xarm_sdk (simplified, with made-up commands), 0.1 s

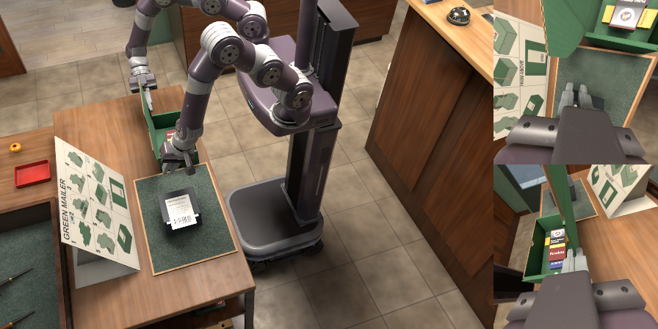R 481 -116 124, 4 85 -53, 100 -7 -4, 4. L 473 194 139, 36 -18 -92, -93 1 -37, 13. Base. Camera 521 1120 1270, -20 -59 -78, -95 32 0
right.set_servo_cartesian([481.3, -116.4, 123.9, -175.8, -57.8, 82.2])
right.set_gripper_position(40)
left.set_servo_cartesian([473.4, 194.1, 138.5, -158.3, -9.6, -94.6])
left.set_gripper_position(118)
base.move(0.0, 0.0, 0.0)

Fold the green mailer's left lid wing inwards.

right.set_servo_cartesian([481.3, -116.1, 119.2, -175.9, -57.1, 81.7])
right.set_gripper_position(21)
left.set_servo_cartesian([482.6, 191.3, 137.7, -161.6, -16.2, -94.1])
left.set_gripper_position(132)
base.move(-0.1, 0.1, 0.0)
